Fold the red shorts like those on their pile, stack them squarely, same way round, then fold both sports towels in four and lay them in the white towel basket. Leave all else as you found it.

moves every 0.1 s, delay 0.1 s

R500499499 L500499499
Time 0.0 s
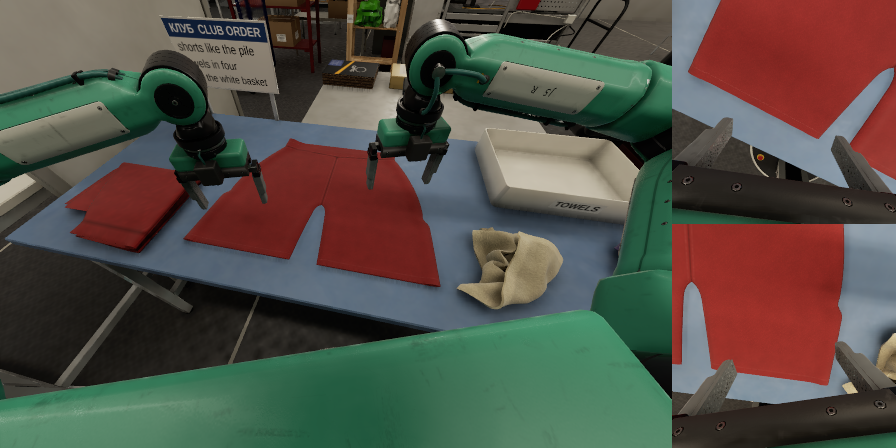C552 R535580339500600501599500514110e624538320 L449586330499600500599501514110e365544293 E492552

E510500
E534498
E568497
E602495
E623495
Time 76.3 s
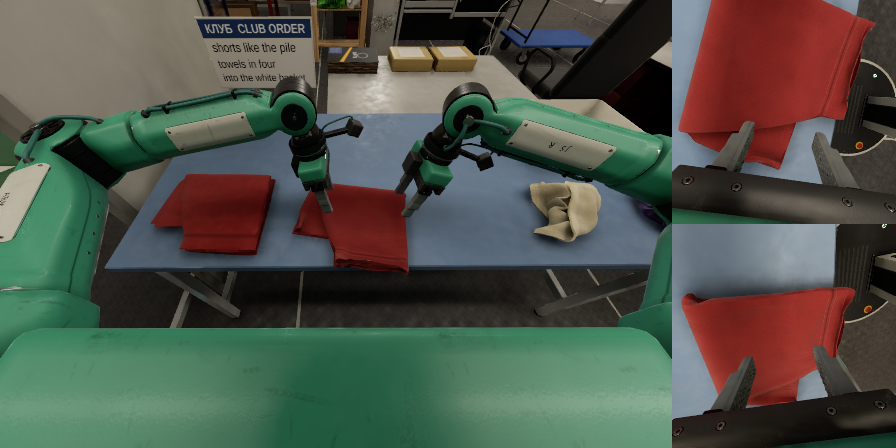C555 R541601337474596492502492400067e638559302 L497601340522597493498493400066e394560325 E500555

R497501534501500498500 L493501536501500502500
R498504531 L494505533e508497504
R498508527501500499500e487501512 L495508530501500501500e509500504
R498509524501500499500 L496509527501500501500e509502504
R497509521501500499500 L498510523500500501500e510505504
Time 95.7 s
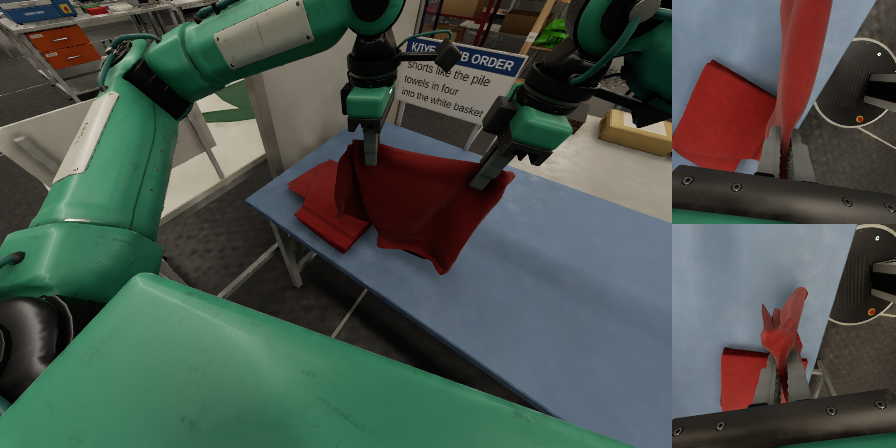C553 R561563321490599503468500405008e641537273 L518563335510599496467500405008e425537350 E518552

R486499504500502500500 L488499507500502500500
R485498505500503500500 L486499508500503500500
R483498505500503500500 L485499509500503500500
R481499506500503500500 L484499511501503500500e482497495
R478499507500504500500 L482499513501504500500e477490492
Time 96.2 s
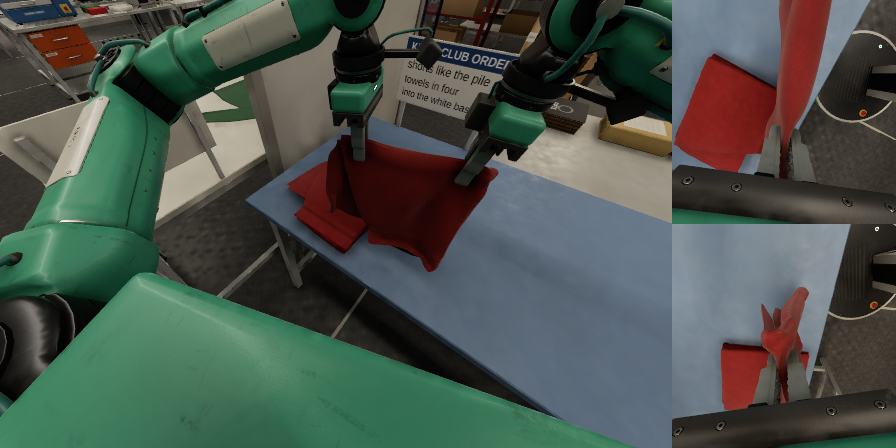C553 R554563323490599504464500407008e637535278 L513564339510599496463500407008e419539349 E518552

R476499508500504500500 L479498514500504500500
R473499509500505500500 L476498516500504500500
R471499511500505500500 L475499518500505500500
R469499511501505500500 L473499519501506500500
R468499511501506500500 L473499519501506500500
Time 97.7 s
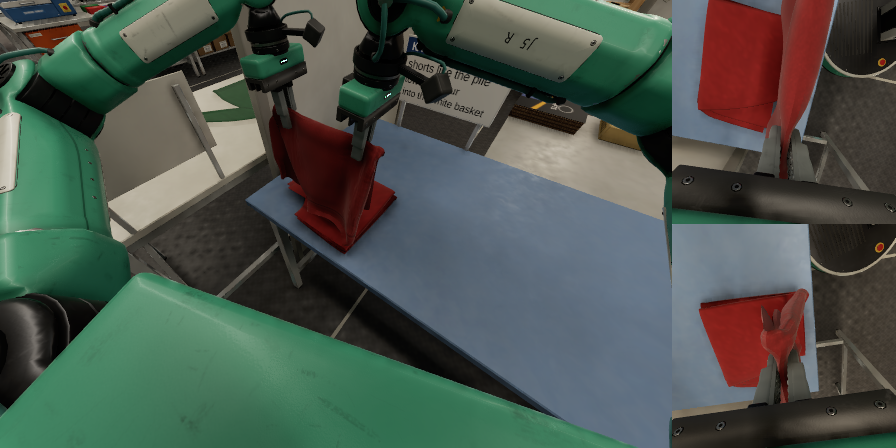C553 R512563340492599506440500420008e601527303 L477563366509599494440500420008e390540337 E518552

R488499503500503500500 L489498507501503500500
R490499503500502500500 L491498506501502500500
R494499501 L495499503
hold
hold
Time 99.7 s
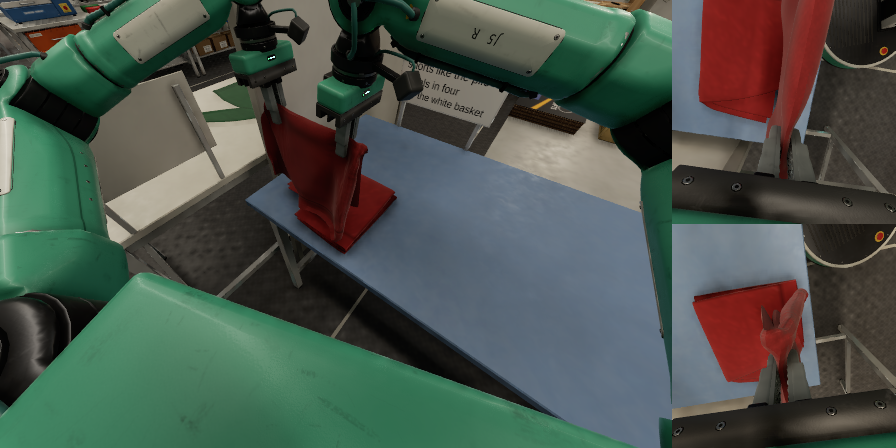C553 R506563342492599507438500422008e595526305 L471563370508599494437500422008e388541335 E518552

hold
hold
hold
hold
hold
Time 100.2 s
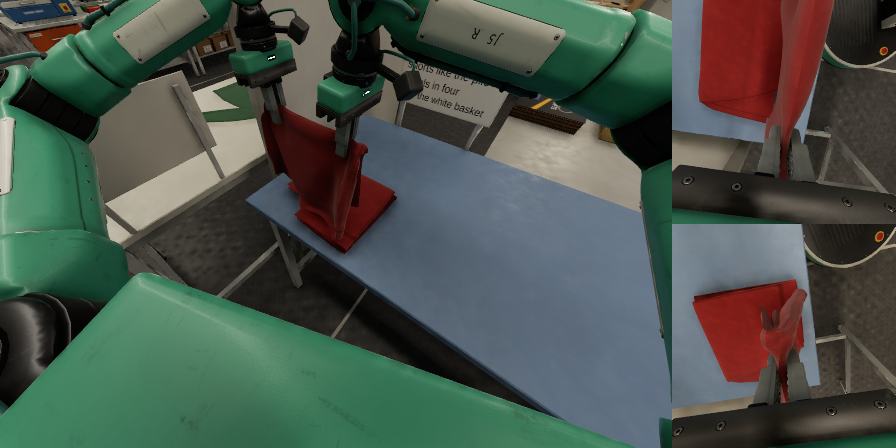C553 R506563342492599507438500422008e595526305 L471563370508599494437500422008e388541335 E518552

hold
hold
hold
hold
hold
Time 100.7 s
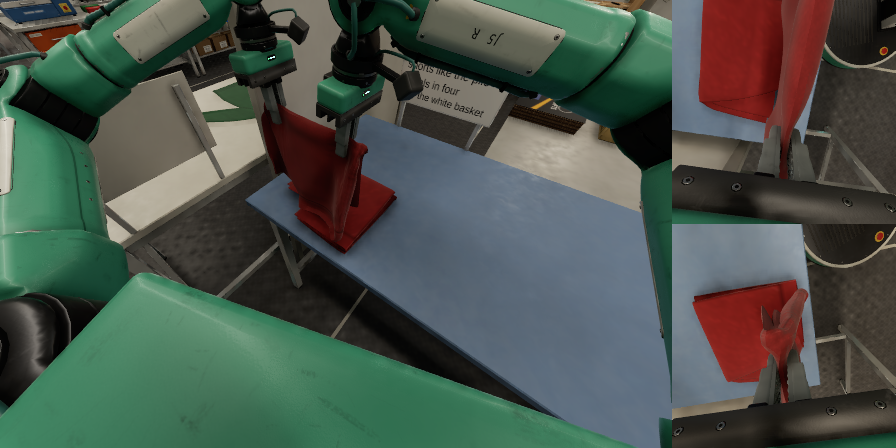C553 R506563342492599507438500422008e595526305 L471563370508599494437500422008e388541335 E518552

hold
hold
hold
R501501498 L500501499
R501504498 L500504499
R501507498500501500500 L501506498
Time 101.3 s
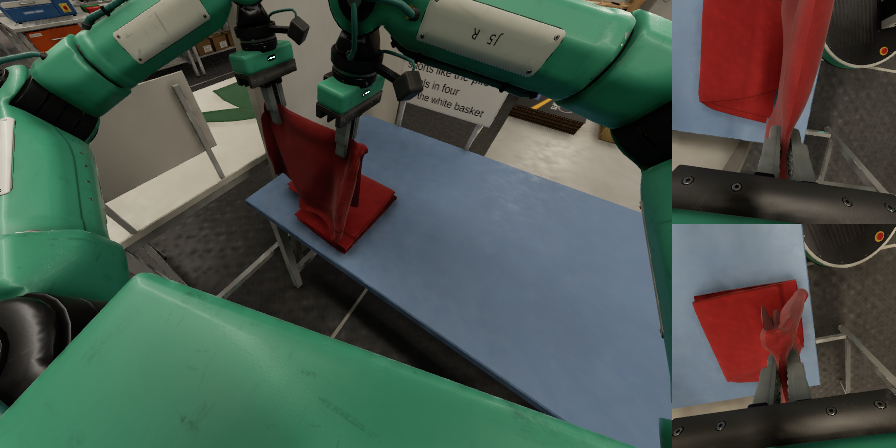C553 R506563342492599507438500422008e595526305 L471564370508599494437500422008e388541335 E518552

R501507498 L501507498
R501508498 L501509499
R501509499 L501510499500501500500
R501511499 L500511499
R501513500 L500512499
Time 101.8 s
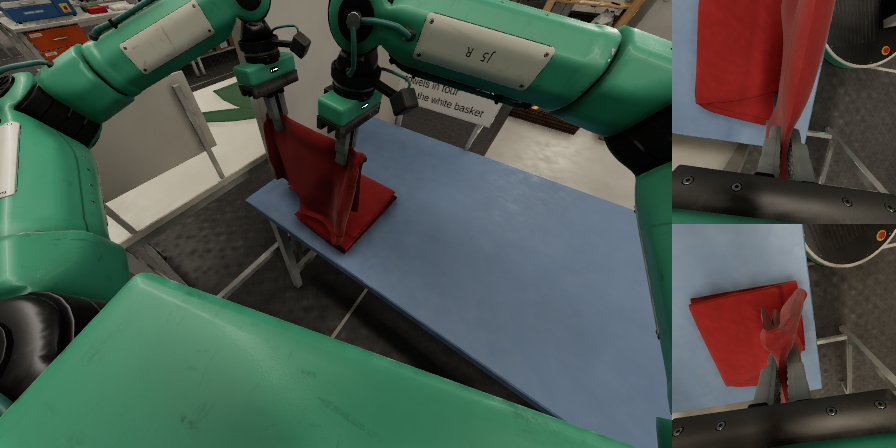C553 R506568342492599507437500422008e595529306 L472568370508599493437500422008e387543335 E518552

R502515500 L502515500
R502516501 L503516502e501503501
R504517503 L504516503
R506517504 L505516505
R506516505500500501500 L506516505
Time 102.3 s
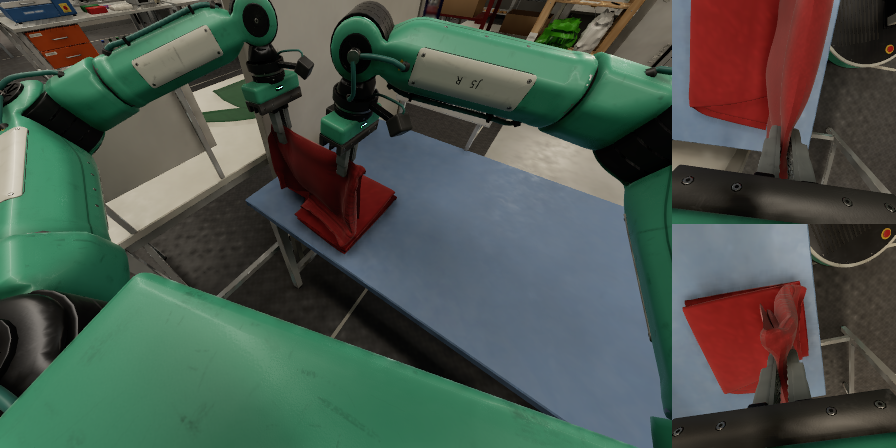C553 R507577344492599507437500422008e596533306 L472577372508599493437500423008e386546335 E518552

R506515506 L506515506499500501500
R506514506499500501500 L506513506
R506512505498500501500 L506512505499500501500
R506511505 L505511505499500501500
R506510504499500501500 L505509505499500501500
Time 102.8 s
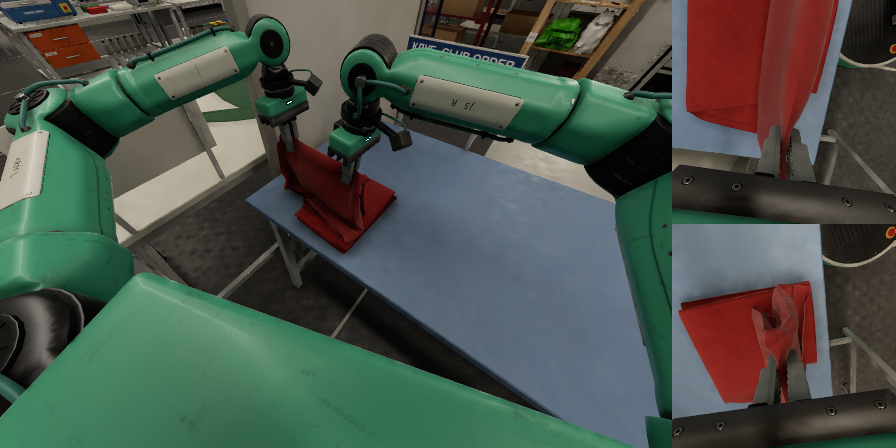C553 R510585347491599505437498422008e599539307 L475585375507599492437498423008e389549337 E518552

R505508504 L505508504
R505506504499500501500 L505506503499501501500
R504505503 L504505503
R503504502500500501500 L503504503
R503503502500500501500 L503503503500500501500
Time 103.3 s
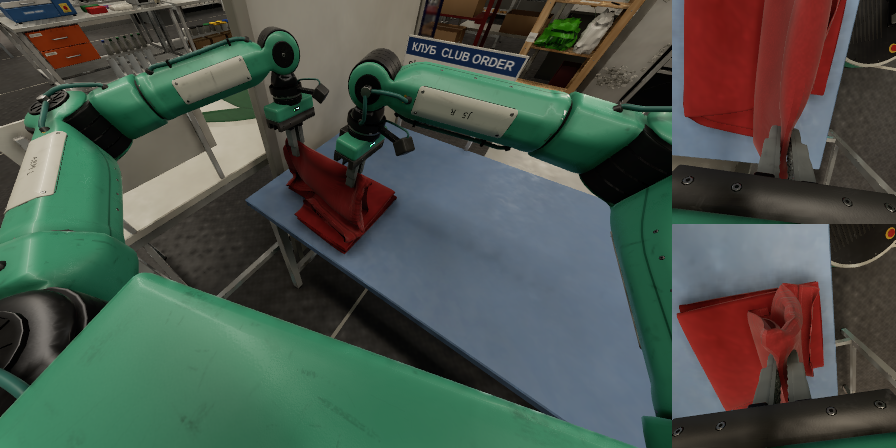C553 R512590350490599503437496422008e600542307 L478590378506599490436496423008e393551340 E518552

R503502502 L503501502
L503500501
hold
hold
L500499498
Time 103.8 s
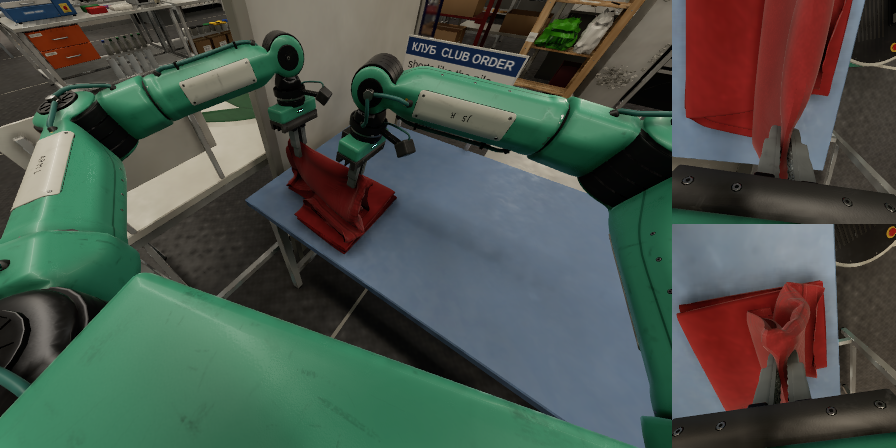C553 R513591351489599503437495422008e600544306 L479591379505599490436495423008e394551340 E518552

R501499499
hold
hold
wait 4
R500495497 L499495497
R498491495 L498491495
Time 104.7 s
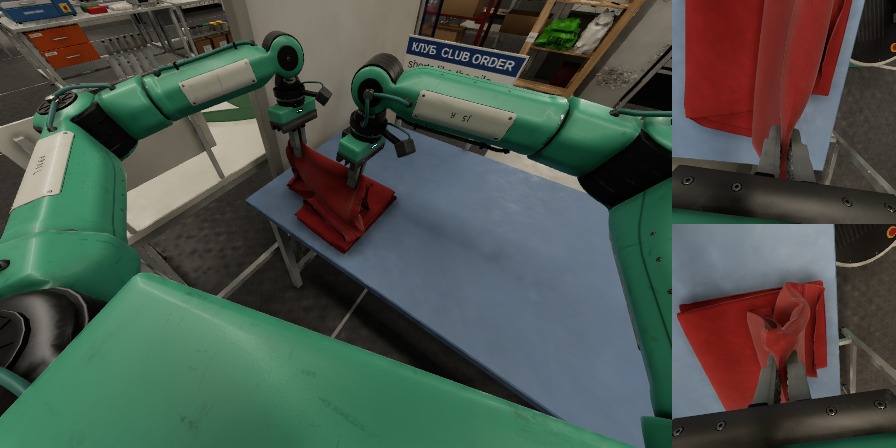C553 R513591351489599503437495422008e601544306 L478591379505599490436495423008e394551340 E518552

R497489494 L497488494500499499500
R497489494 L497488494501499499500
R498489494501499499500 L496488494
R498488494 L496488494501499500500
R497487494 L496487493
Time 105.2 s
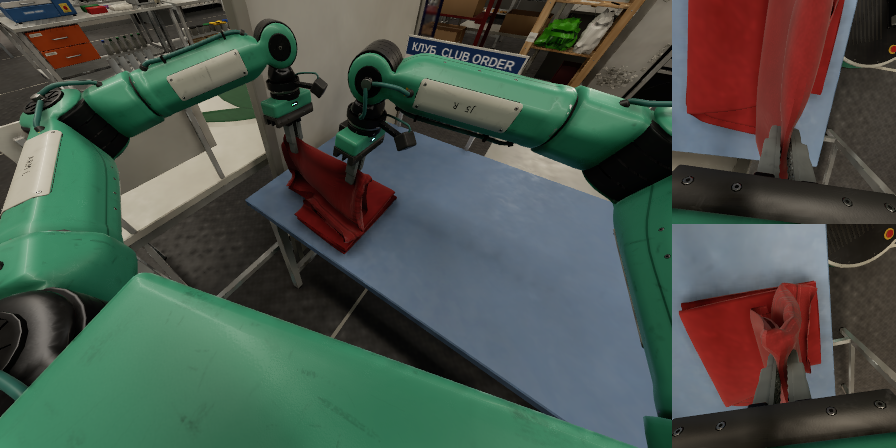C553 R511586349490599504438497422008e600541306 L477586377506599491437496422008e392550339 E518552

R496486493501499500500 L496486492501499499500e496493497
R496485493501499499500 L495484492501499499500
R497484493501499499500 L495483492501499499500
R496483493501499499500 L494484491501498499500
R496483492 L494483490
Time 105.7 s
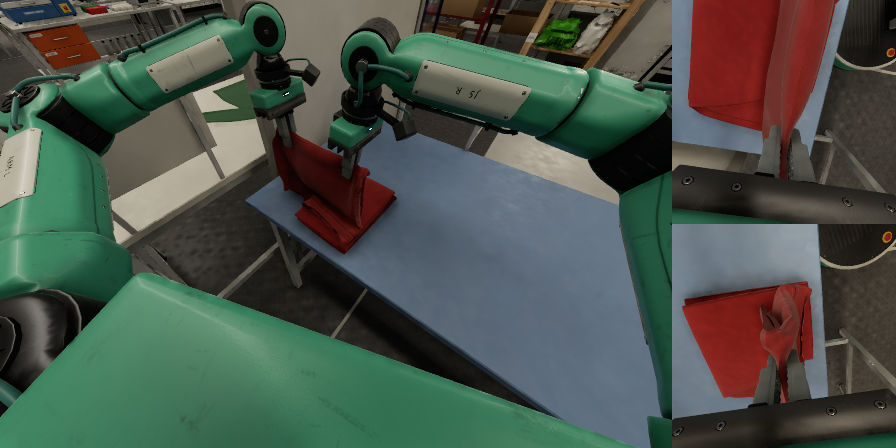C553 R509579346491599505439498420008e598536306 L474579373508599492439499421008e389547337 E518552

R496482491501499500500 L493481489501498500500
R496480491501498500500 L493480488500498500500
R495479492500497500500 L492479487500497500500
R495480492500497500500 L492480487500497500500
R496484492500497500500 L492484489500497500500
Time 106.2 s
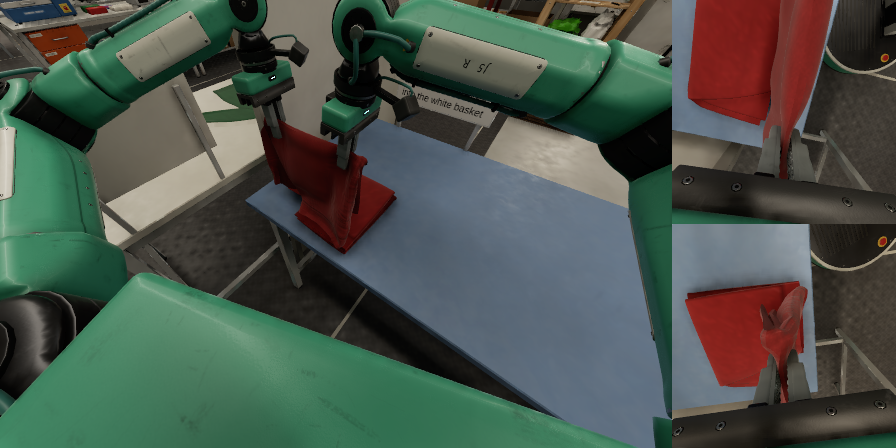C553 R506570343491599505442499418008e596531306 L470570368509599494443500418008e385545334 E518552

R496489492500497500500 L494489489500497500500
R497498494500497500500 L495498491500498501500
R498507495 L496506492500498501500
R498515495500499500500 L497514494
R499519496 L498518496e493505495
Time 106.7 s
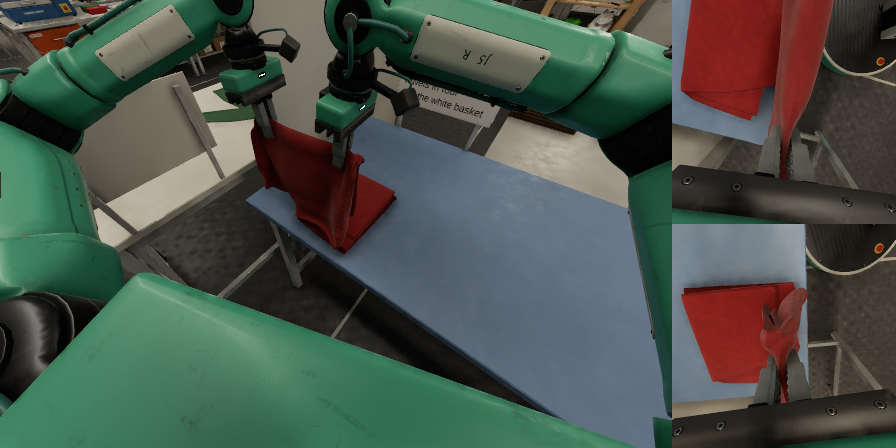C553 R504568340491599505446500416008e595529306 L467568364509599494446500416008e381544331 E518552

R501519499e503509501 L501520499
R504519502 L503519502
R505518504500501501500 L506518505500501500500
R506518505 L507518507
R506515505500501500500 L507515507500501500500
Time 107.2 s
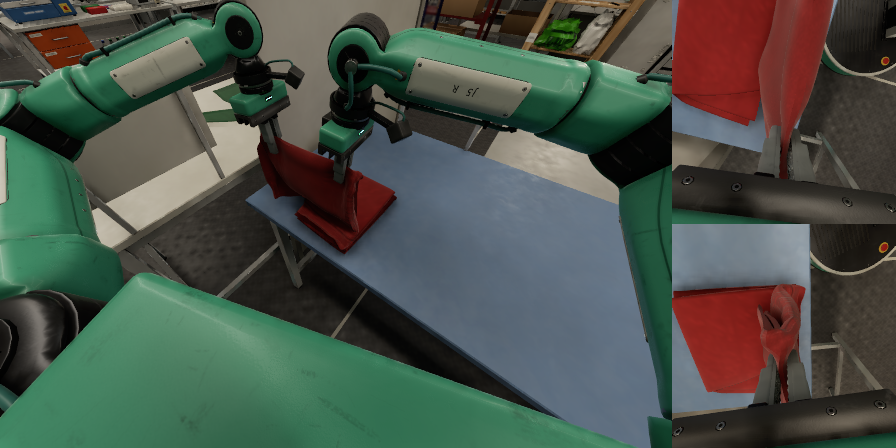C553 R505579341491599505446499416008e596534307 L468579365509599494446499416008e380547330 E518552

R506513504499501500500 L506512507499501501500
R505511505499501501500 L506510506499502501500
R506511505499501501500 L506510506
R506510505499501501500 L506509506499501501500
R505508504499501501500 L506508506
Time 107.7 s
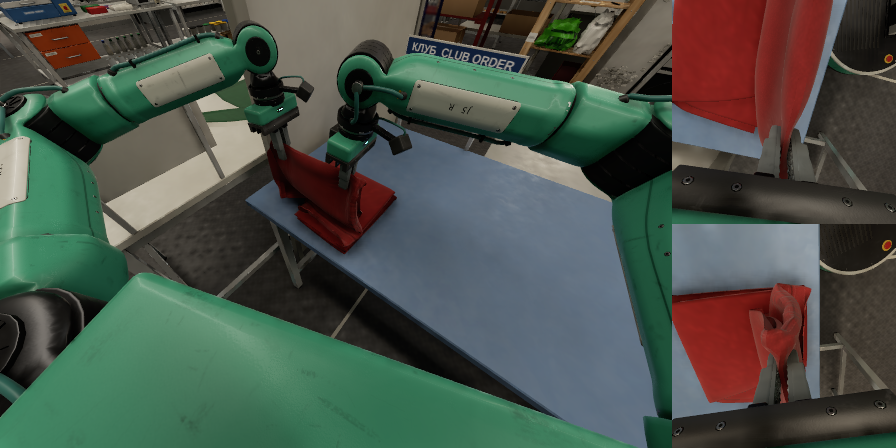C553 R508586345490599503444497417008e598539307 L471586369507599492444497417008e383549333 E518552

R505506504499501501500 L506507506499501501500
R505505504 L505506505
R505505504 L505504504
R504504503499501501500 L505504504500501500500
R504504503 L505503504499501501500
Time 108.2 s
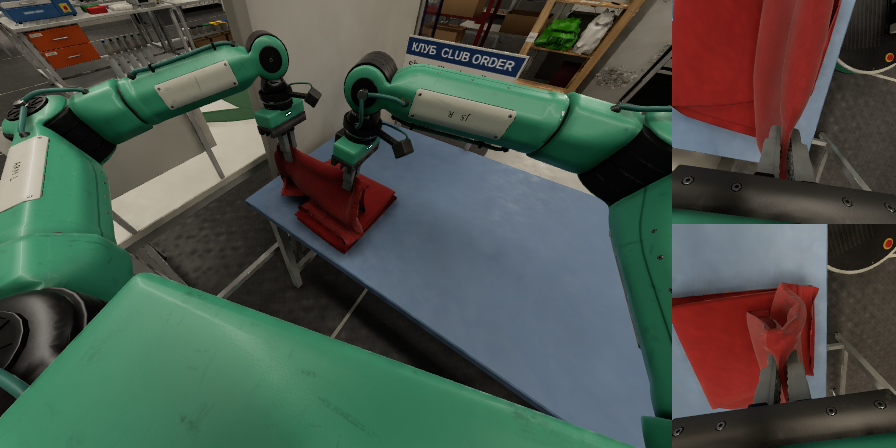C553 R510590347489599502444496418008e599542307 L473590372506599490443496418008e387551336 E518552

R504503503 L504503504
L503501502
hold
R501499498
hold
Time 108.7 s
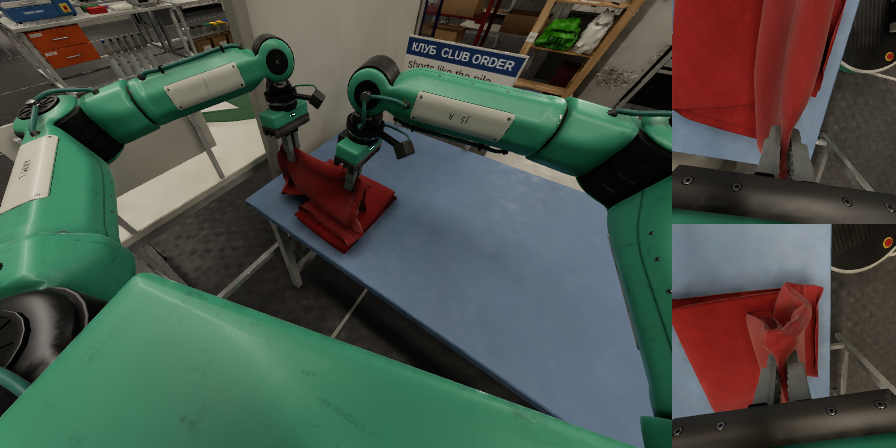C553 R511591349488599501443494418008e600543307 L475591374505599489443494418008e389551337 E518552

R501499499 L501499499
hold
hold
L501499499
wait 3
R502501501 L502501501
R504504503499500501500 L504504503499501500500
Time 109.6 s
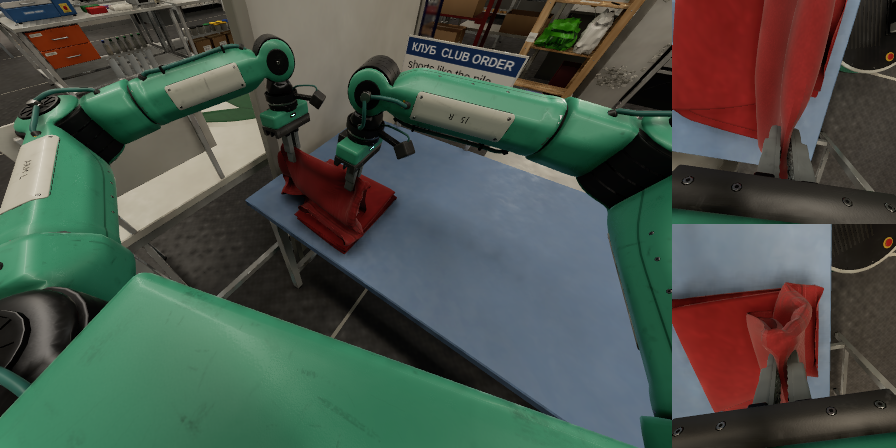C553 R511591349488599501443495418008e600543307 L475591374505599489443494418008e389551337 E518552

R505506504 L505506505499501501500
R505507504499501501500 L506506506499501501500
R505507505499501501500 L506506506499501501500
R506508506499501501500 L506507506499501501500
R507509507499501502500 L507509507499501501500
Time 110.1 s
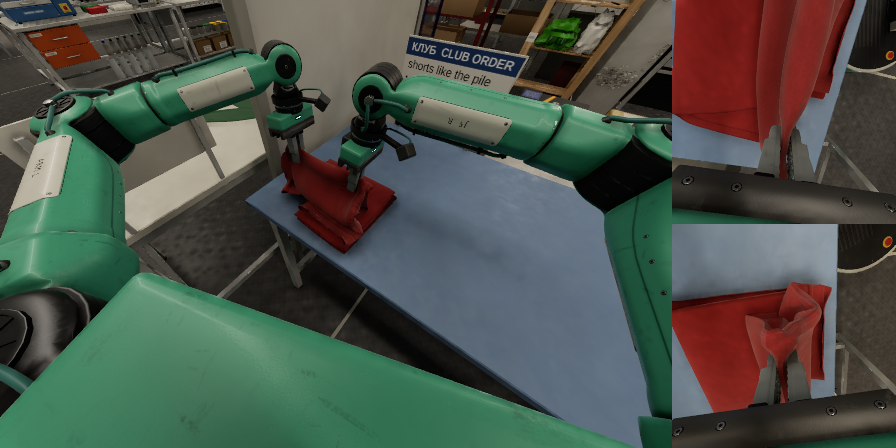C553 R513595351487599500443492419008e601546307 L477595377504599487441492419008e393553340 E518552

R508510508499501502500 L509510509499501501500
R509511509498500502500 L509511510498501502500e516501508
R509512510498500501500 L510512511498502502500
R510512511498501501500 L510512512498502502500
R510513511498501502500 L511513512498502502500
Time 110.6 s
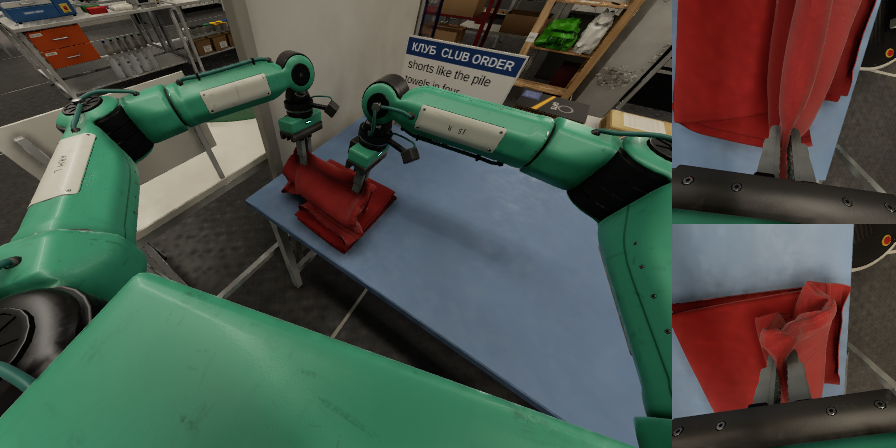C553 R517601356484599497442488419008e602551306 L481601383501599484440488421008e400554343 E518552

R510514511497501503500 L511513513498501502500
R511514512497501503500 L512513514497501502500
R511513512497501503500 L512513514497502503500
R510513512497500503500 L512514513497502503500
R510512512497500503500 L511513512497501503500
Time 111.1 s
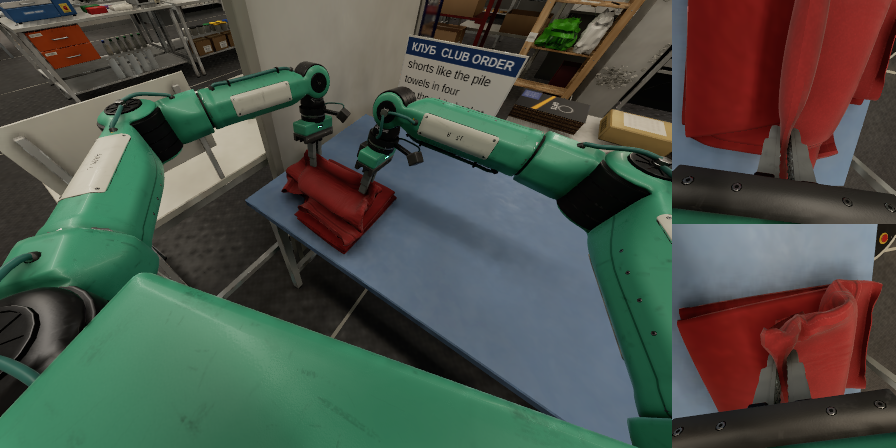C553 R522609363480598492441481421008e603557306 L487608390497598479438482424008e411557348 E518552

R510512511497501503500 L511512512497501503500
R510511510497501502500 L510511512497501502500
R509510509497500502500 L510510511498501502500
R508509509497500502500 L508509509498501502500
R507508508498500503500 L508508508498502503500
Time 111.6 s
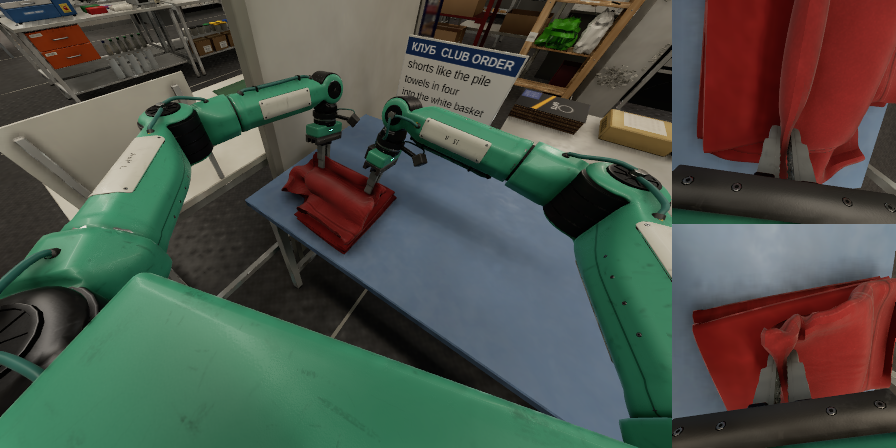C553 R527615369476596486442474423008e601562307 L492615397492596473438474426008e424560351 E518552

R506506506498500502500 L507507507498501503500
R505506505498500502500 L506505506498501502500
R504505504498501502500 L505504505498501502500
R504504504498501502500 L505504504
R505503504 L505504504499501501500
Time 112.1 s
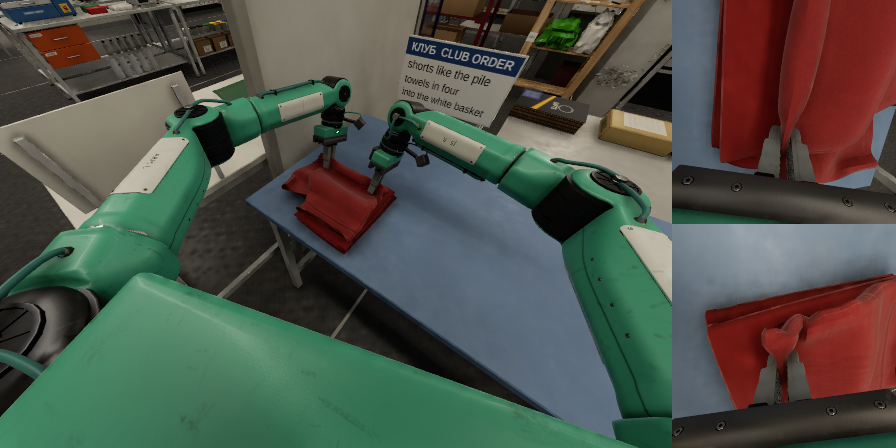C553 R530620373472594482443468424008e599565307 L496619401488594469437469429008e435562353 E518552

R504503503499500501500 L504503503499501501500
R503502501 L502502502499500501500
hold
L500500499
hold
